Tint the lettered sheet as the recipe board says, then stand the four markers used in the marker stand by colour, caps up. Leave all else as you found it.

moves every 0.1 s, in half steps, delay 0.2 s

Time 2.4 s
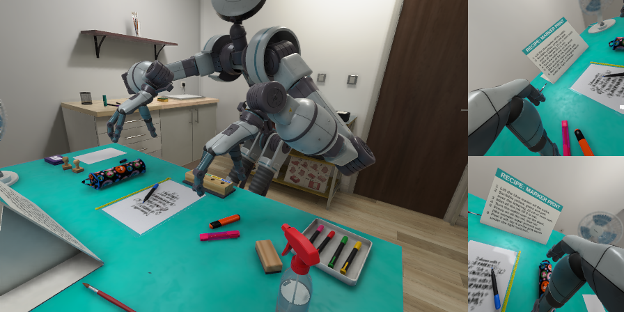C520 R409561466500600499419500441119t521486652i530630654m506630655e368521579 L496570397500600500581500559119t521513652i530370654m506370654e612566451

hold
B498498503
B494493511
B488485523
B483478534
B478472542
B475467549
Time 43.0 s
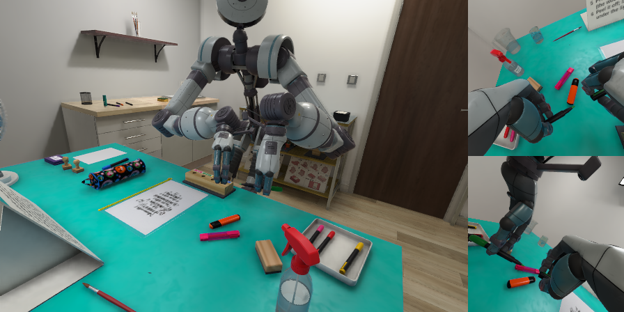C520 R491581430495591460480460411009t522543653i534572654m509571654e411567553 L528585422505594534513465593008t521457653i534429655m509429655e614565493

R400470542498518503500m500493497e446494547 L497500500498502499500m500508497
R398470541498518503500i499493498e446492547 L488500503497504498500i498508497
R397478542496520505500t501516495e448492551 L458504508492508491500m499507497
R394484543496520505500e450492555 L426506514485512483500
R394492543496520505500e452492559 L401506520480518480500
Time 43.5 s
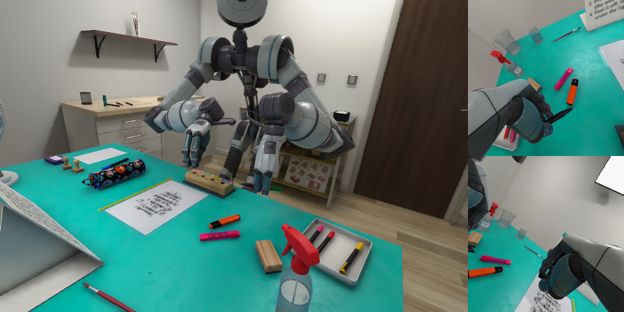C520 R464573441486590458468456416009t522542653i533572654m510571654e397566566 L527585422507594532514467593008t521457653i533430655m510429655e612565491

R394496543498520503500e454492560 L389508523477522477500
R396496544498520503500e457490563 L386510524475522476500
R397496542496518505500e457488563 L386510524475522476500
R397498542496518505500e460486562 L388510525477522477500
R396498544496520505500e463486562 L388512525478522476500t502485495
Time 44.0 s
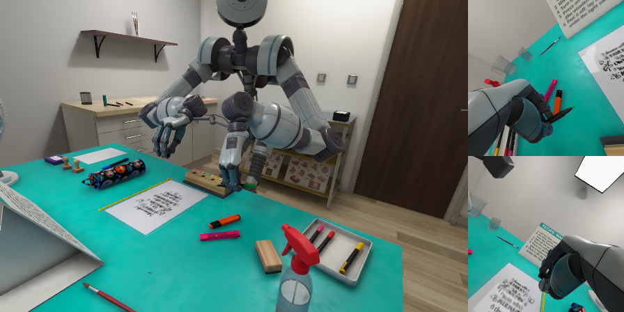C520 R436571453476588459455452425009t522542653i534572654m510571654e385563582 L501587427530595511526481595008t521457653i533430655m509429655e592567481

R394496543496520505500e465482562 L386510524478522476500
R394496543498520503500e465482562 L386512524477522477500
R397498542498520503500e468480561 L388512525477522477500
R397498542496520505500e471478561 L392514526477522477500
R397496542496518505500e471476561 L404518520479520481500
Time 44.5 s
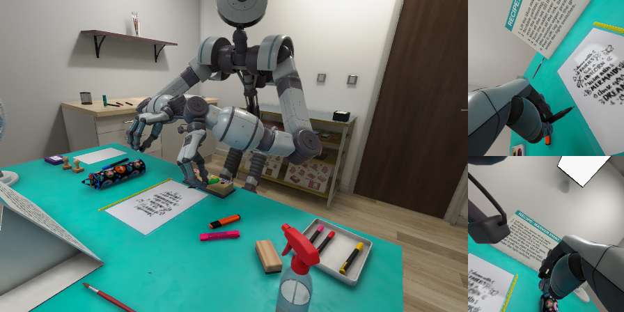C520 R408570464466585461444448435009t522542653i534572654m510571654e375559599 L472589432549586484542494591008t521458653i533430655m509429655e565568474

R396496544496518505500e472476559 L424526517484516485500
R397498542496520505500e476476555 L454538510490510490500
R402496539496518505500e480476550 L480544503
R426498531498514503500e485482539 L497544498
R451498521499510502500e492488524 L499534494
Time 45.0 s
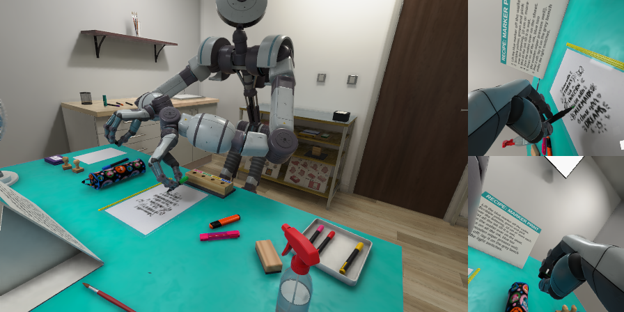C520 R380569476457583464436444447009t522542653i534572654m510571654e369552614 L452595436557574464553500585008t521458653i533430654m509429655e550568475

R476498509 L492516481
R490500503 L486508469
L481504463i499506498
L479502459
L480500457
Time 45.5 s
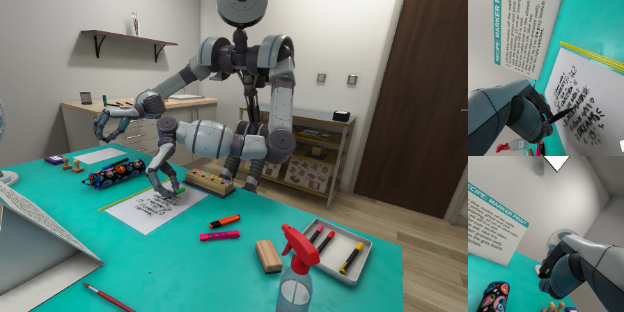C520 R371569480454582466434443451009t522542653i534572654m510571654e367551618 L450601432557574465553500585008t520458653i533431654m510428655e547568475

L482500458
L482500464
L485500471
L497502490
L511502511e517500498
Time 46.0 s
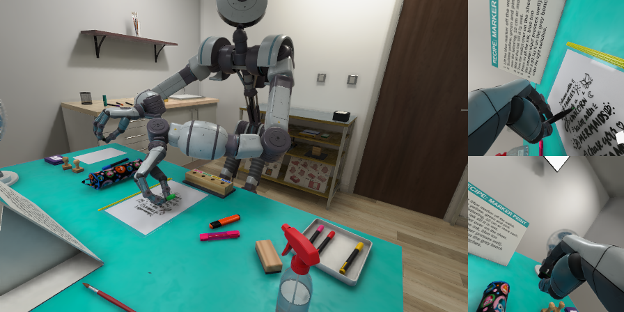C520 R371569480454582466434443451009t522542653i534572654m510571654e367551618 L445602422557574465553499585008t520458653i533431654m510428655e542566474

L524502528e528506499
L528500536e530510503
L528502539e530512507
L528500536
L526502535
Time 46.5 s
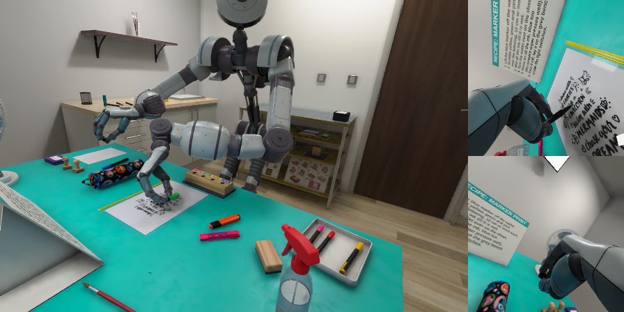C520 R371569480454582466434443451009t522542653i534572654m510571654e367551618 L450602427556575464553500585008t521457653i533429655m509429655e548567474

L521504529
L508500506
L494500485
L484500468
L479502461
